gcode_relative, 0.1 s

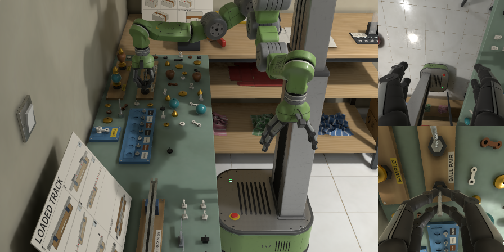R 545 -75 59, 0 0 -100, -100 3 0, 5, tips 18 -11 147, 18 10 148, -18 6 146, -18 -5 146. L 54 565 210, 0 0 -100, 100 7 0, 126, tips 18 74 147, 18 -74 147, -18 -74 147, -18 74 147. Base. Camera 343 1677 1016, 1 -83 -56, -100 0 -1

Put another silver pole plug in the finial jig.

T1 G91 G1 X-0.6 Y0.4 Z-3.2 A0.0 B0.0 C0.0 S0.0
